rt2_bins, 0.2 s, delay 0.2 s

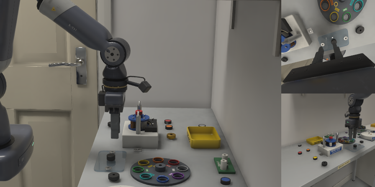R 449 -75 931, -1 0 -100, -4 -100 0, 34. Camera 499 -1178 1340, 2 96 -26, 100 -1 1

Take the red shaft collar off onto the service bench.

0 144 157 145 128 128 128 177
